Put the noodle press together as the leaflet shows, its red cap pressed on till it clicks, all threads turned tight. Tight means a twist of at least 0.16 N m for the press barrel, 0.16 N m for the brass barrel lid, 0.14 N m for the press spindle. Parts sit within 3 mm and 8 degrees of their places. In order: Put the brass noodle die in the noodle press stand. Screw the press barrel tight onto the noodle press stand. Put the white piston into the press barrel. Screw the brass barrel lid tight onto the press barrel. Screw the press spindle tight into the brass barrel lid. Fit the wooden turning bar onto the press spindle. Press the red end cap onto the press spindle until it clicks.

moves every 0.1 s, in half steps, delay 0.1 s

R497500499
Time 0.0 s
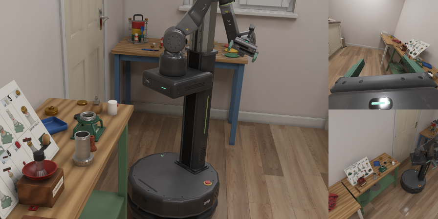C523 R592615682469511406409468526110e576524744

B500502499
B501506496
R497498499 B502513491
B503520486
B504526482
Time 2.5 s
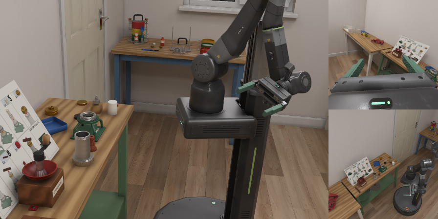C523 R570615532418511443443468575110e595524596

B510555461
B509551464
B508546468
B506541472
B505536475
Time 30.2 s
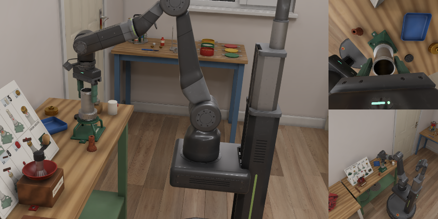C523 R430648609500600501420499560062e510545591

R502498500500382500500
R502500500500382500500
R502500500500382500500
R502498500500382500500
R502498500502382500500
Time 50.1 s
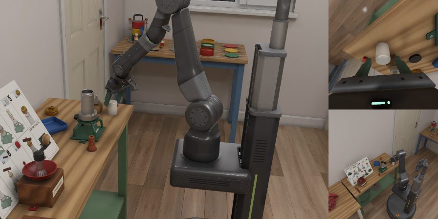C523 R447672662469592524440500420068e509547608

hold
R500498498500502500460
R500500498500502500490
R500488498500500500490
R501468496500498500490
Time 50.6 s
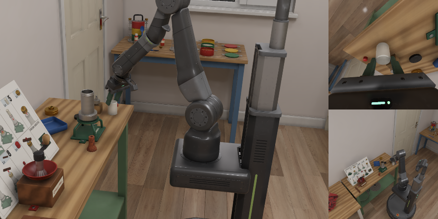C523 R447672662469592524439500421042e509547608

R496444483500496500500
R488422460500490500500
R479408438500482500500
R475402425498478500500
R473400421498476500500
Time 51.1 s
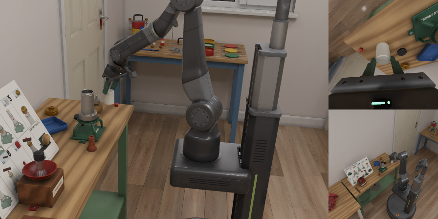C523 R444656655467592522445500416042e521543600

R472398419500474500500
R472398419500472500500
R471400421498474500500
R470410415498474500500
R466428404500474502500
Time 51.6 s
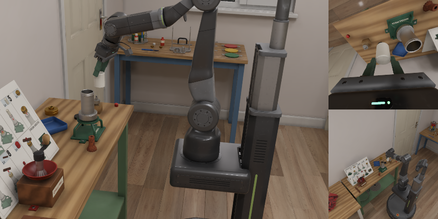C523 R436626631464592512468500405042e537540592

R466456404500478502500
R470486415500484502500
R477510438500490502500
R487526466
R496526487500498500500
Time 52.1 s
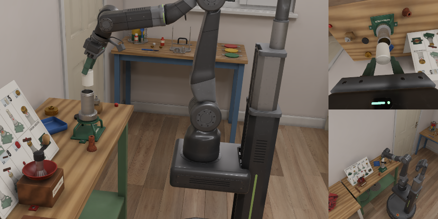C523 R428620610461592507483500401042e539540590

R500514498
hold
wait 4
R500500500
hold
hold
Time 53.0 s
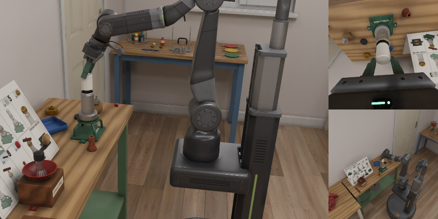C523 R428623609461592507484501401042e537540590

hold
R502506500
R502516500
R502526500
R500532500
R500536500
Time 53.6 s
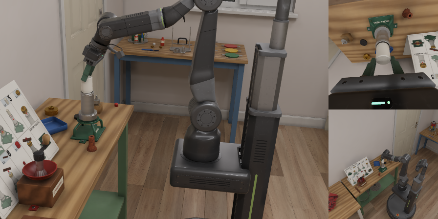C523 R428627609461592507484501401042e536540590

R502540500
R502538500
R500530498
R500516498
R502504500
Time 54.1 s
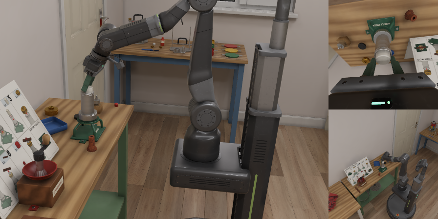C523 R428637609461592507484500401042e532541590

hold
hold
R500498500500500500513
hold
hold
hold
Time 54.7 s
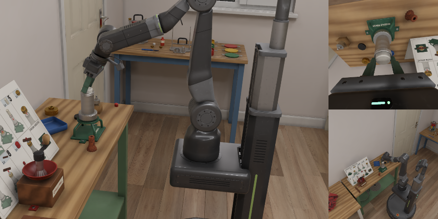C523 R428637609461592507484501401052e531541590

hold
hold
R500484502
R493470507500498500508
R476474525502494500500
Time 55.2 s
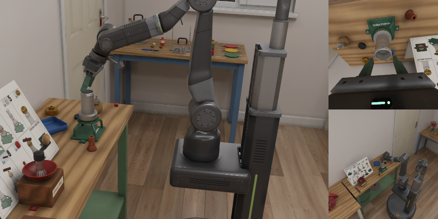C523 R428635609461592507484501401063e532541590

R453486543506488499509
R432502565512478500500
R418516577520468499509
R417538581524462500500
R420556577524460500504
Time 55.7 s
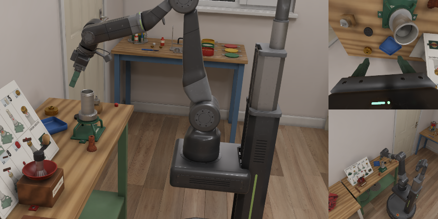C523 R411635625461591509504512401081e518543593

R424566574525462498500
R427570570523462493500
R434568563515462482500
R443564558505464466500
R452560551498466457500
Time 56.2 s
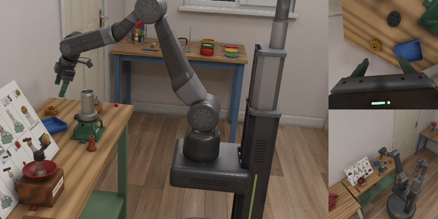C523 R392653644467594511541525412085e490555602

R457556546492470456500
R462556541491474464500
R466558537492480473500
R478552523494488483500
R491540509
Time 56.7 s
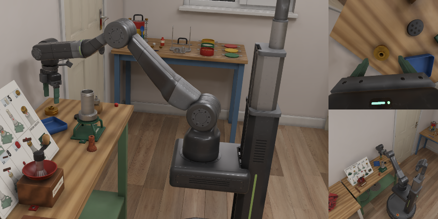C523 R380670655499600500566501425085e462581614

R500518502
R502504498
hold
R500498498
hold
hold
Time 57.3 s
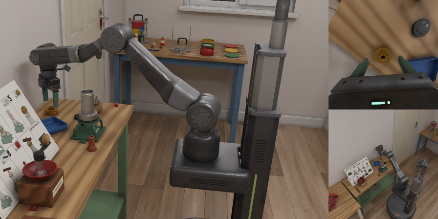C523 R380674656500600500566500425085e459586616

hold
R502496498
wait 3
R502510498
R502524500500498500500
R502536500
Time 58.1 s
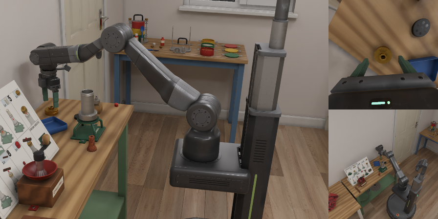C523 R380673656500600500566500425085e459586616

R502540500
R502534498
R502524498
R500512498
hold
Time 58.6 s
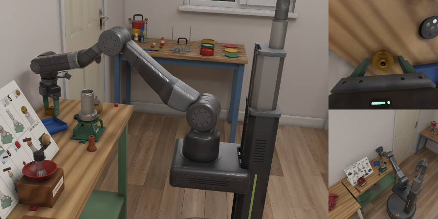C523 R380683656500600500567500426085e456589616

hold
R502498500
R502498500500500500460
R502498498500500500460
R502498498500500500460
hold
R502498500502500500460
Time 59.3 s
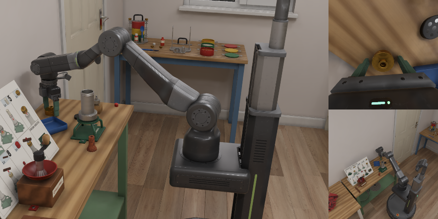C523 R380684656500600499567500426071e456590616

R502498498502500500490
R502496498500500500490
R502480498500500500490
R505458495500496500500
R521436479500480500500
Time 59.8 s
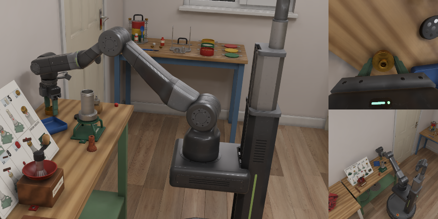C523 R380683656500600500567500426058e457589616

R540422462500462500500
R557414446500438500500
R564410439500418498500
R566408437500408498500
R564410437500406498500
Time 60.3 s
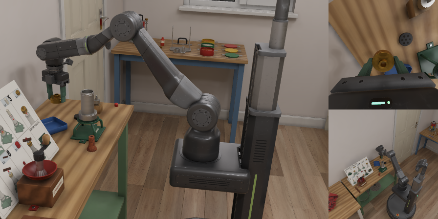C523 R391663645500600500593500462058e470571609

R566410437500406498500
R566410437498406500500
R568412435498406500500
R571418432500406498500
R578440427500408498500
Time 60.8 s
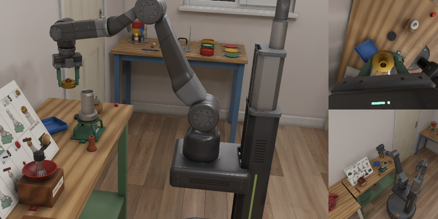C523 R408639628500600500588500548058e492553598

R582464423498414498500
R573486430498436498500
R557504446500460500500
R535520467500480500500
R516526486498492500500
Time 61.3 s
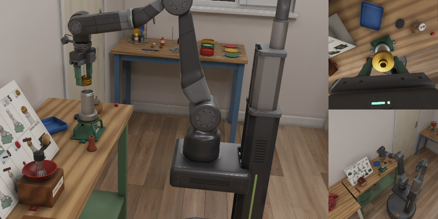C523 R428631610501600501539499592058e513544591

R505518497
hold
hold
R502504500
R502512502
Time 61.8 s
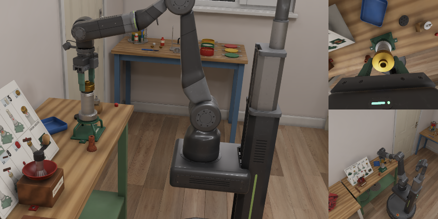C523 R429635608501600500536500593058e514544591

R502516502500500502500
R502514500500508502500
R502506500502548500500
R502502500500592500500
R502502500500614500500
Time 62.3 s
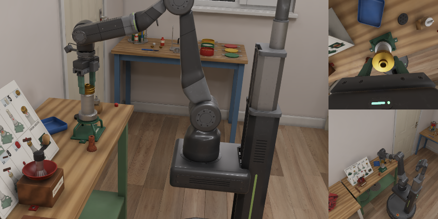C523 R430639609500600500549500587058e513544591

R502502498500618500500
R502502498500618500500
R500502500500616500500
R500502500500616500500
R500502500500618500500
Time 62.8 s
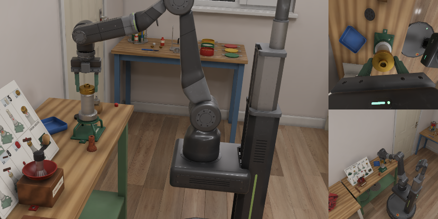C523 R429639609500600500600500498058e513544591

R502502500500618500500
R502502500500618500500
R502502500500618500500
R502502500500618500500
R502500500500616500500
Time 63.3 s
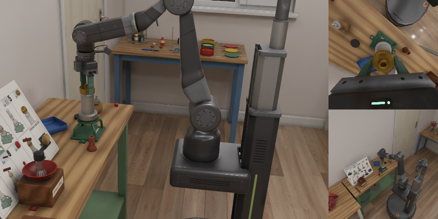C523 R429639609500600500544500410058e513544591

R502500500500616500500
R502500500500618500500
R502500500500618500500
R502500500500616500500
R502500500500616500500
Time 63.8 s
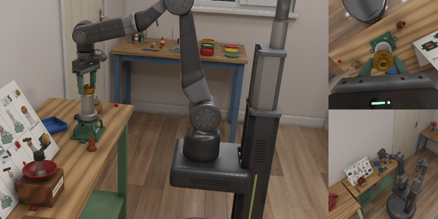C523 R429639609500600500440500420058e513544591

R502500500500616500500
R502500500500616500500
R502500500502616500500
R502500500502618500500
R502500500500618500500
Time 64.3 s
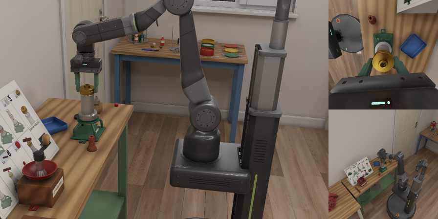C523 R429639609500600500400500505058e513544591

R502500500500616502500
R502500500500616502500
R502500500500608502500
R502500500500568500500
R502500500500526500500
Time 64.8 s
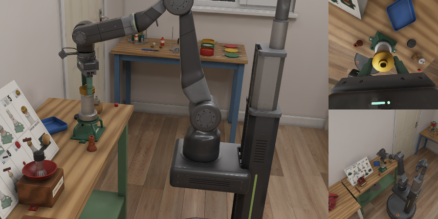C523 R430639609500600500467500594058e513544591

hold
hold
R502500500500498500510
hold
hold
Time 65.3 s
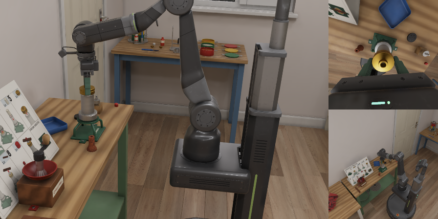C523 R430639609500600500477500597058e513544591

hold
hold
hold
R502500498500492500500
R502498500500452500500
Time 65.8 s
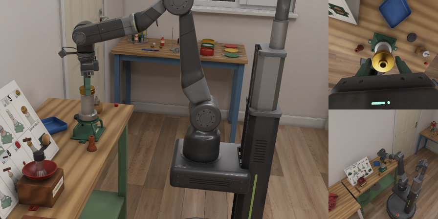C523 R430639609500600500476500597068e513544591

R500498500500408500500
R500498500500386500500
R502500500500382500500
R502498500500382500500
R502498500500382500500
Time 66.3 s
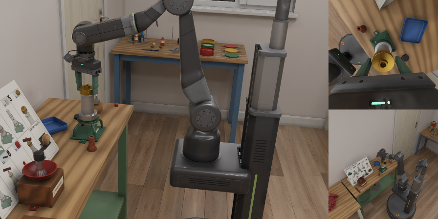C523 R430640609500600500409500542068e513544591

R500498500500380500500
R502498500500380500500
R502498500500382500500
R502500500500382500500
R500500500500382500500
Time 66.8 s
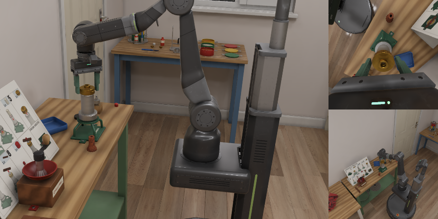C523 R429639609500600501422500437068e513544591

R502498498500382498500
R502498498500382498500
R502500500500382500500
R502500500500382500500
R502498500500382500500
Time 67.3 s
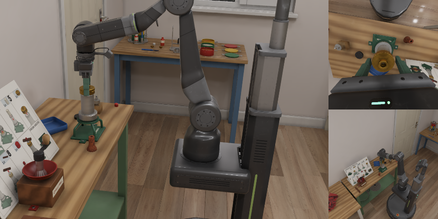C523 R429639609500600500522500402068e513544591

R500498500500382500500
R502498500500382500500
R502498500500382500500
R502498500500390500460
R502500500500430500460
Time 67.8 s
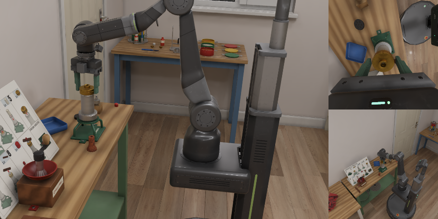C523 R429639609500600500597500475068e513544591

R502500498500474500460
hold
R502498500500500500460
R502498500500500500490
R502498500500510500490
R502498500500550500490
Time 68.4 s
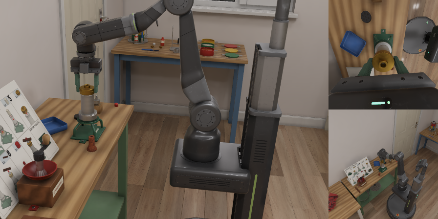C523 R429639609500600500600500496058e513544591

R502498500500594500500
R502498500500614500500
R502498500500618500500
R502498500500618500500
R502498500502618500500
